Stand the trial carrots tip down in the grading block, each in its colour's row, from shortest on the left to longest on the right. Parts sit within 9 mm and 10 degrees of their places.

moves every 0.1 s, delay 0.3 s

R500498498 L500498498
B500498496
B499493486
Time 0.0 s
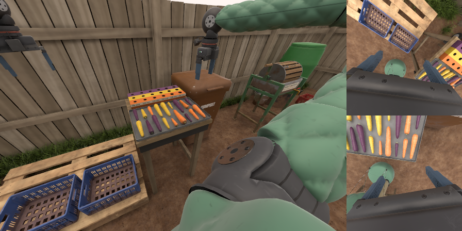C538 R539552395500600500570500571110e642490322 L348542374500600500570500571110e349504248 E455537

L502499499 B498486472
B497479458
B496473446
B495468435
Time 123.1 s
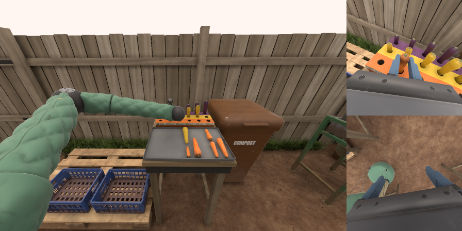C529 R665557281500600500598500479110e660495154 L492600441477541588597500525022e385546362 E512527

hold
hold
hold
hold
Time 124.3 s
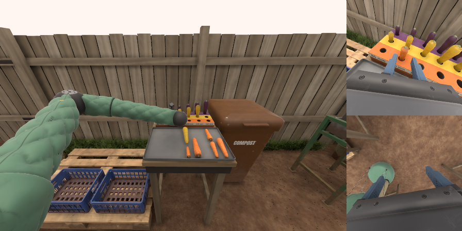C529 R665557281500600500598500479110e659495154 L495603429479544587597500523037e386548362 E512527

L518506443487507498497
L518507445487507498500e511501504
L519507443486507498500
L520507443485507498500
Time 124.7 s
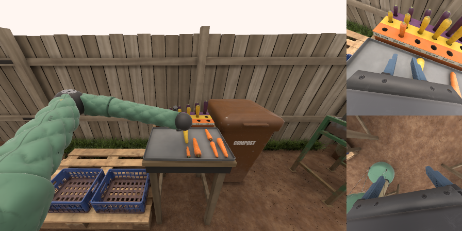C528 R665557281500600500598500479110e660495154 L503605407487559580599501515037e386548363 E512527

L520509443484507498500
L519508444487506499500
L517507447491504499500
L515506454494503499500
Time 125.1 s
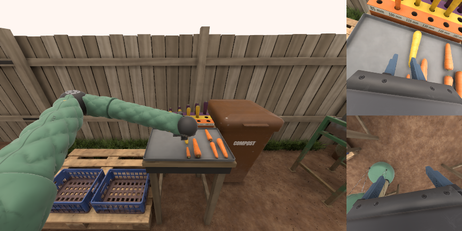C528 R665558281500600500598500479110e660495155 L511609384496573568600501505034e390549364 E512527

L510504469
L505502483
L501500493
hold
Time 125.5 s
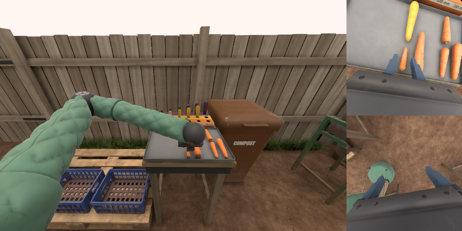C528 R665558281500600500598500479110e660495155 L519612363501581559600500499034e399552368 E512527

hold
L499510499
L499521499
L498526499
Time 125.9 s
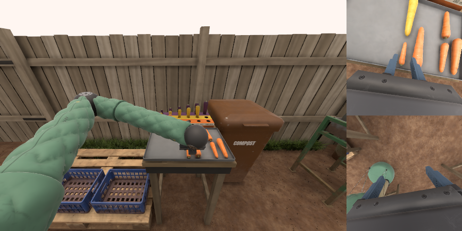C528 R665558281500600500598500479110e660495155 L519612362501581559600500499034e400552368 E512527

L499523500
L499517500e505507501
L499511499e504503501
Le503504500
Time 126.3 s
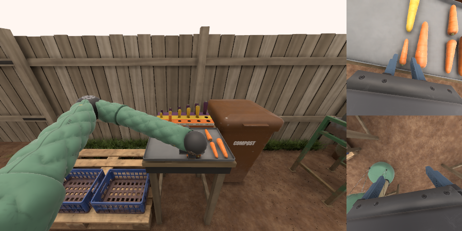C528 R665558281500600500598500479110e660495155 L519621362500581559600500499034e400556368 E512527

Re503500506
hold
L499498500501500500495
hold
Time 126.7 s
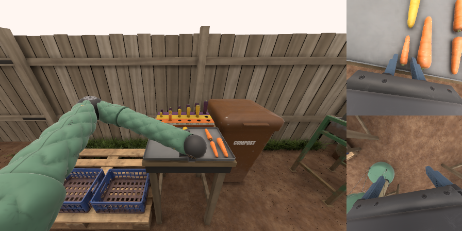C528 R665556281500600500598500479110e659494155 L519623362501581559600500499034e401557369 E512527

L500499499500500500500
L499498499500500500495
hold
L499498500500500500495
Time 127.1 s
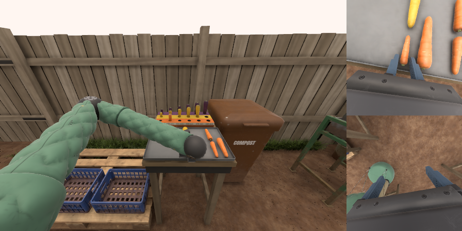C528 R665557281500600500598500479110e659494155 L519624362500581559600500499029e401558369 E512527

hold
L499499499500500500495
L499499499
L499499499500500500495
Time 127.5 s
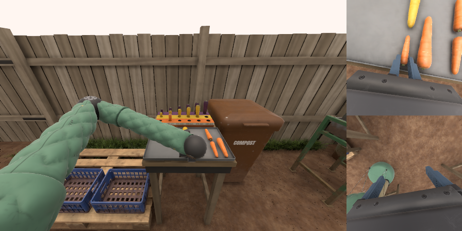C528 R665557281500600500598500479110e659494155 L519624362500581559600500499020e401557369 E512527

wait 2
L497490502496498498500
L495482505492496496500
L491478511488494495500
L488481515485494494500
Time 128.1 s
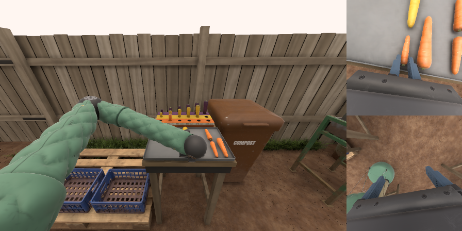C528 R665557281500600500598500479110e659494155 L519623362500582558600500500019e400557368 E512527

L485480521483493493500
L483481525483493493500
L481481529484492493500
L479481533484492493500
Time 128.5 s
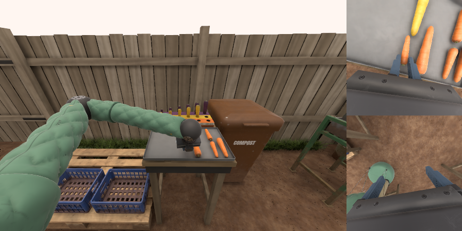C528 R665557281500600500598500479110e659494155 L515616367502590543599493508019e392556366 E512527

L477481536484493493500
L476481539483493493500
L475482540484493493500
L474483542484493493500
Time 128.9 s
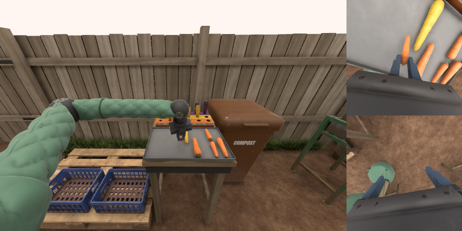C528 R665557281500600500598500479110e659494154 L508609379508597521597487521019e379557360 E512527

L474484542484493494500
Re504500506 L474484542484493494500e497503498
L474485542484493494500e500504500
L474485543484492493500e504505502
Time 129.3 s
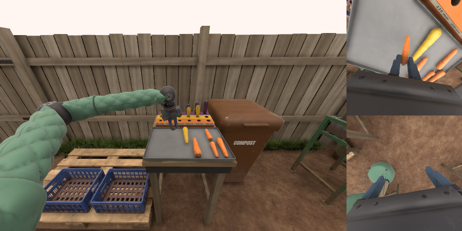C528 R666557281500600500598500479110e660494154 L498602396517599499593484534019e371559355 E512527

L475487541484492493500e508507505
L476488539484493493500e511507507
L478489537484493494500
L479491534484493494500
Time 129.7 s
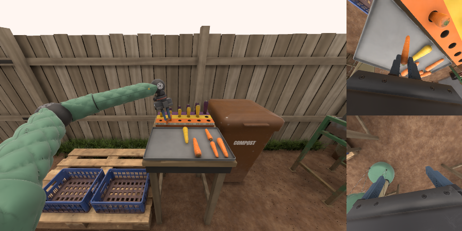C529 R666557281500600500598500479110e660494154 L488596414527594479587486547019e369560354 E512527

L481491531484492493500
L483493528484492493500
L486496523484493493500
L489497519484493494500
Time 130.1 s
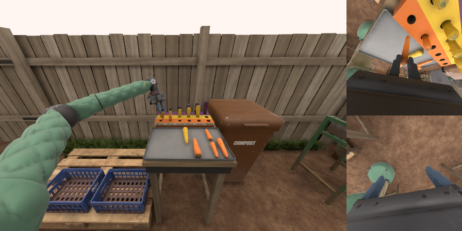C529 R666557281500600500598500479110e660495154 L479592429539584461581490559019e374563357 E512527

L493500512487494495500
L494502507490496496500
L497501503495498498500
hold
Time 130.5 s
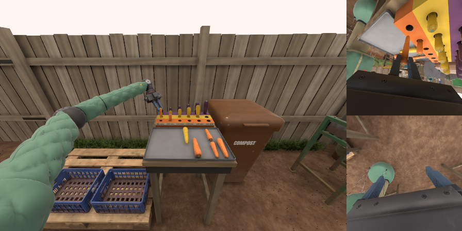C529 R666557281500600500598500479110e660495154 L474591438550569448573498568019e379567359 E512527

hold
hold
L499509499500500499500
L499519499
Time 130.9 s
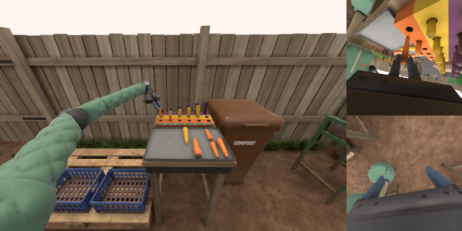C529 R666557281500600500598500479110e660495153 L474592440554564445571500570019e381569360 E512527

L499528498e504512501
L499528499
L499524499
L499520499
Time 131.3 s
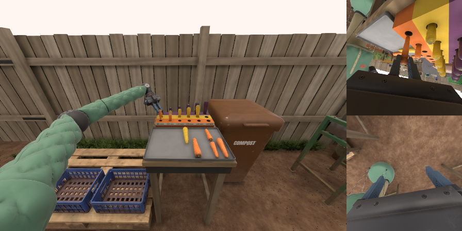C529 R666557281500600500598500479110e660495154 L474597440554564445571500570019e381571360 E512527

L499512499
L499506499500500500515
L499501499
hold
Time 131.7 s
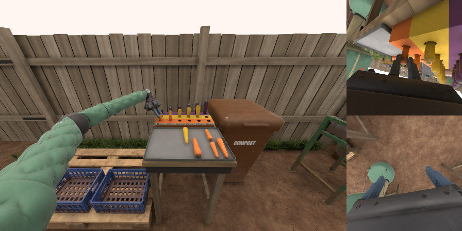C529 R666557281500600500598500479110e660495154 L474607439554564445571500570019e381575360 E512527

hold
hold
hold
L501487498501502500500
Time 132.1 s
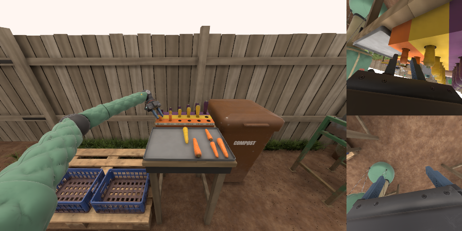C529 R666557281500600500598500479110e660495154 L474608439554564445571500570034e381576360 E512527

L504476496503506500500
L512470491505510501500
L520472487506514503500
L528479483507516503500e527484513
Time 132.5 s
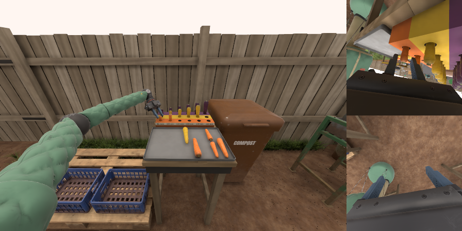C529 R666557281500600500598500479110e660495154 L474605439553564444573500569034e381575360 E512527

L535485480508516503500
L539494478508516503500
L542499477507516503519
L541506477506515503500
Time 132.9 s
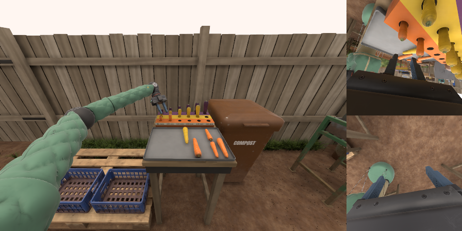C529 R666557281500600500598500479110e660494154 L484596434539571441585497553034e387568363 E512527

L541509478507515503500e535499511
L540513478507515502500e534497510
L538517479508516502500e534499509
L532522482508516503500e532492508
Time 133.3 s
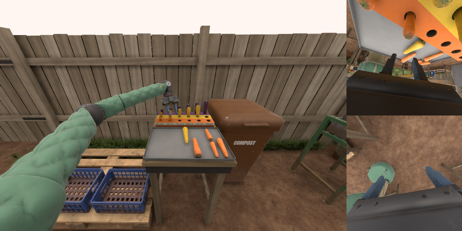C529 R665557281500600500598500479110e659494154 L501597425523578442594497533052e398566367 E512527

L526524486507516503500e532489508
L516523491506512502500
L508521495504509501500
L502513498
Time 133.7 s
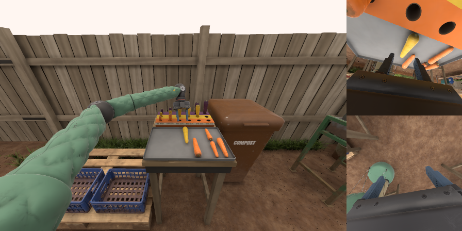C529 R665557281500600500598500479110e659494154 L516604417507585447599498510053e409563370 E512527

L500503499501501500500
hold
hold
hold
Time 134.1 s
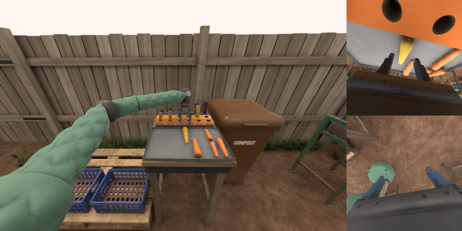C529 R665557281500600500598500479110e659494154 L519612416500587451600500499053e414563371 E512527

hold
L499509500
L499520500
L499526500
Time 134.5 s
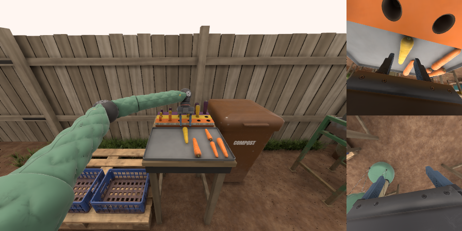C529 R665557281500600500598500479110e659494154 L519612416500587451600500499053e414563371 E512527

L499523500
L498516499
L498510499
hold
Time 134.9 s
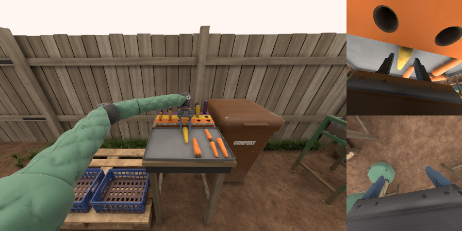C529 R665557281500600500598500479110e659494154 L519620416500587451600500499053e414567371 E512527

hold
hold
L500499499501501500495
hold
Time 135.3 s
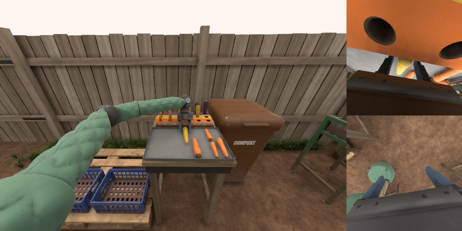C529 R665557281500600500598500479110e659494154 L519624416500587451600500499053e414569371 E512527

L499499499500500500500
L498499499500500500495
L498499499500500500500
L499498499500500500495
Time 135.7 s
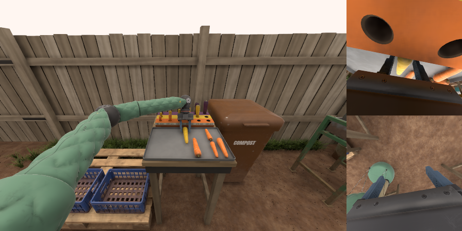C529 R665557281500600500598500479110e659494154 L519624416499588452600500499048e415569371 E512527

hold
L499498500500500500495
hold
L499499499500500500495
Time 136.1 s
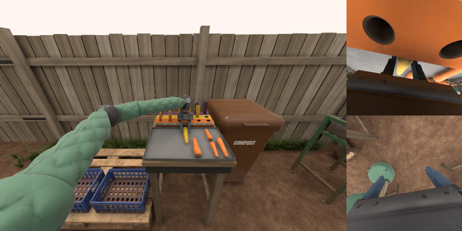C529 R665557281500600500598500479110e659494154 L519624416499587452600500499039e414569371 E512527

hold
L499499499500500500495
hold
hold
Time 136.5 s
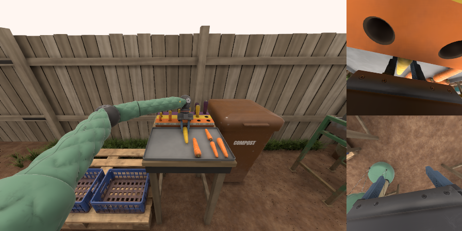C529 R665557281500600500598500479110e659494154 L519624416499587452600500499034e415569371 E512527

L501487501504500500500
L503476504508500500500
L507468507514500499500e503475502
L510468510517500499500
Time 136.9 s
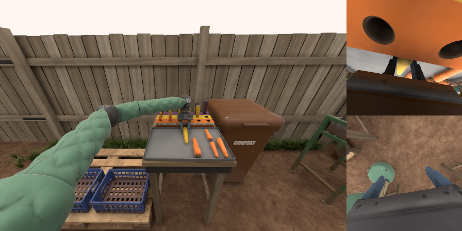C529 R665557281500600500598500479110e659494154 L519624416499588452600500499034e415569371 E512527

L514468513519500499500
L517469516519500500500
L519471518519500500500
L522471520520500500500
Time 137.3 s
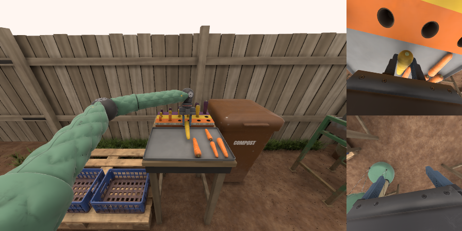C529 R665557281500600500598500479110e659494154 L523612420500596470600500499034e413560371 E512527

L524471520520500499500
L525471521520500499500
L525473522519500500500
L526474523519500500500
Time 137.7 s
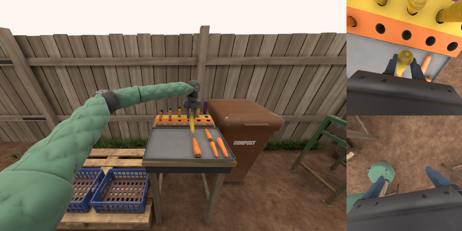C529 R665557281500600500598500479110e659494154 L531601428499600497600501499034e417550371 E512527

L527476523520500500500
L527477522520500499500
L527478522520500499500
L525480521519500499500
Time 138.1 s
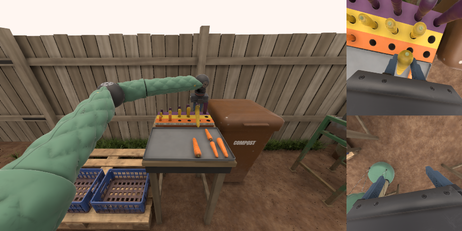C529 R665557281500600500598500479110e659494154 L542591437500597524600501499034e426542372 E512527

L524482520520500500500
L523484519520500500500
L520486517520500500500
L517489516519500500500
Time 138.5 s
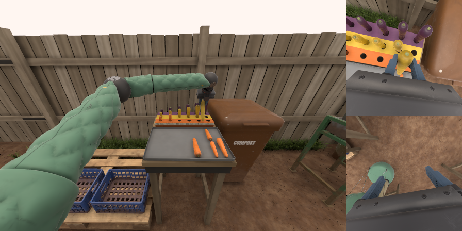C529 R665557281500600500598500479110e659494154 L553583446500587550600500499034e434536371 E512527

L514491513519500499500
L513493511519500499500
L508497507516500500500
L504500505512500500500
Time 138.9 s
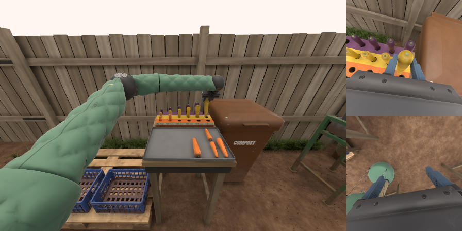C529 R665557281500600500598500479110e658494154 L562578454500570571600501499034e442532370 E512527

L501501502
hold
hold
hold
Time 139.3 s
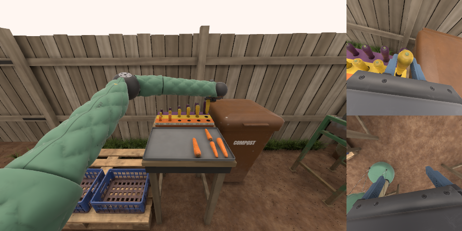C529 R665557281500600500598500479110e658494154 L565578457500554584600500499034e445532370 E512527

L499507498501500500500
L499517497
L499526498501501499500
L499528499
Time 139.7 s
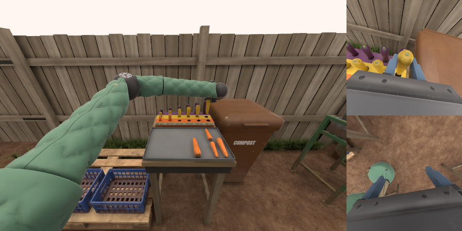C529 R665557281500600500598500479110e658494154 L565578457500554584600500499034e446532370 E512527

L498525499
L499519499500500500500
L499511499
L499506499500500500515
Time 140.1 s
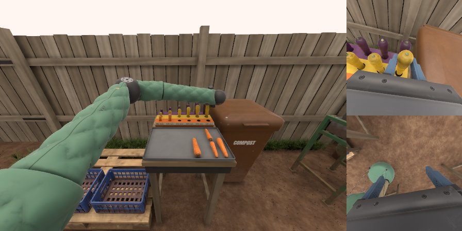C529 R665557281500600500598500479110e658494154 L565589457501553585600500499034e445537371 E512527

hold
hold
hold
hold
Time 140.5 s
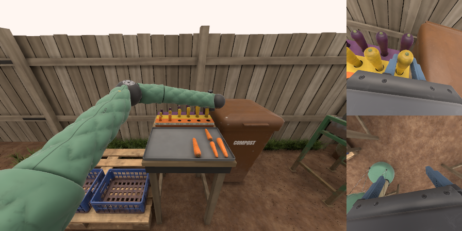C529 R665557281500600500598500479110e658494154 L565594457501553585600500499034e446540372 E512527

hold
L499497492495500500500
L498496484490500500500
L497496477486500500500
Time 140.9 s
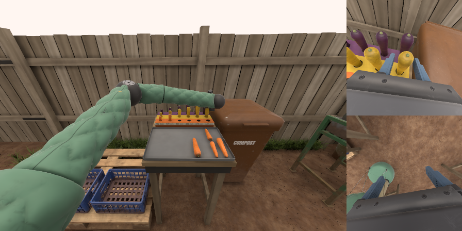C529 R665557281500600500598500479110e658494154 L565594457501553585600500499049e446540372 E512527

L496500472483500500500
L495503466481500500500
L495506464481500500500
L495508461481500501500
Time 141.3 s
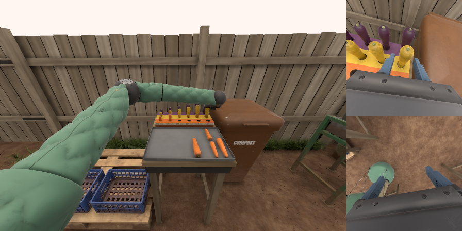C529 R665557281500600500598500479110e658494154 L565594450501565576600500499049e444539372 E512527

L495510456480500501500
L494510453480500500500
L493511453480500500495
L493512453480500500500
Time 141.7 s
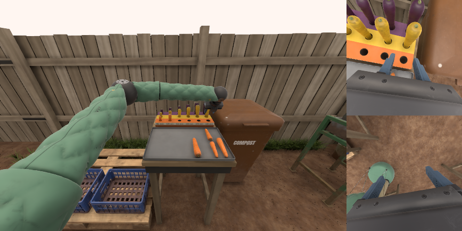C529 R665557281500600500598500479110e659494154 L564597435501583556600500499049e441539372 E512527

L494513452480500500495
L494513452480500500500
L494513453480500500500
L493513455480500501500
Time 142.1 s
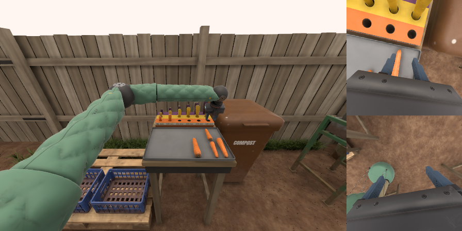C529 R665557281500600500598500479110e659494154 L561602416501595532600500498039e437543373 E512527

L494512457480500501500
L495510462481500500500
L495508466481500500500
L495507469480500500500e503520501
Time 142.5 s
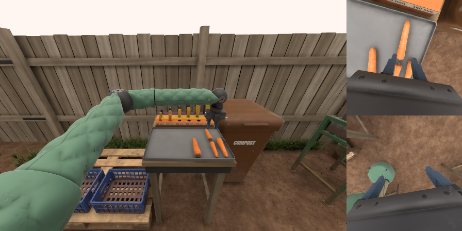C529 R665557281500600500598500479110e659494154 L559607398500600505600500498039e434550373 E512527

L496505474481500500500e505521502
L497503481484500500500e507518501
L498502487488500500500e507515501
L499500494494500500500e507509500
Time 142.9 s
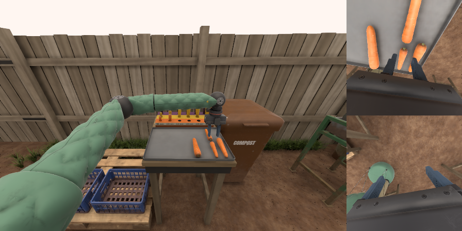C529 R665557281500600500598500479110e659495154 L558612384500598478600499498039e433558374 E512527

L499498498
hold
L499499499500500500500
hold
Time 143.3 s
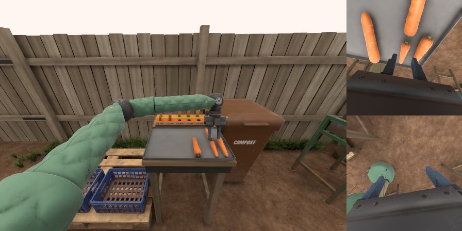C529 R665557281500600500598500479110e658495154 L557612380500594465600499498039e433563374 E512527

hold
hold
hold
hold
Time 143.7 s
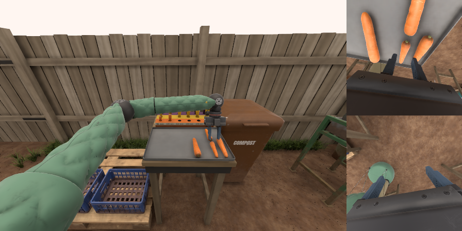C529 R665557281500600500598500479110e659494154 L558612380500594465600500498039e434563374 E512527

hold
L499510499
L499521500499500501500
L498526500
